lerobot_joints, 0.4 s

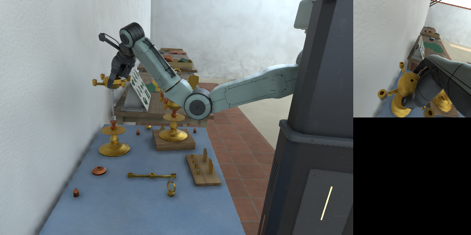R joints -86 59 79 -35 -104 68, 245 745 353, -1 39 -92, 99 10 3, 51, tips 19 9 149, 19 103 150, 8 54 76, -13 52 67. Torso joints 569. Base. Camera -787 351 602, 93 10 -35, 13 -99 5
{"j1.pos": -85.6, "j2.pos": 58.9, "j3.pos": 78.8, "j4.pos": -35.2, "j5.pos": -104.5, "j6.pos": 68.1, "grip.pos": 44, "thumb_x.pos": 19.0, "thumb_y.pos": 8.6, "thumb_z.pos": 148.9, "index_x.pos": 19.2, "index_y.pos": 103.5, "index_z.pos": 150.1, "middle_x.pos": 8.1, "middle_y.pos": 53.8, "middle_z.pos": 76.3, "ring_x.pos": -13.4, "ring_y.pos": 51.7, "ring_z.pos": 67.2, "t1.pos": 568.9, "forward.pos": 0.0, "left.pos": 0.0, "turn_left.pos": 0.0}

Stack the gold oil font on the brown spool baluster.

{"j1.pos": -84.1, "j2.pos": 63.1, "j3.pos": 67.8, "j4.pos": -38.5, "j5.pos": -101.8, "j6.pos": 76.5, "grip.pos": 31, "thumb_x.pos": 23.0, "thumb_y.pos": 37.6, "thumb_z.pos": 145.9, "index_x.pos": 22.1, "index_y.pos": 74.6, "index_z.pos": 147.1, "middle_x.pos": 8.1, "middle_y.pos": 53.8, "middle_z.pos": 75.8, "ring_x.pos": -13.3, "ring_y.pos": 51.8, "ring_z.pos": 67.1, "t1.pos": 569.0, "forward.pos": -0.1, "left.pos": 0.0, "turn_left.pos": 0.0}
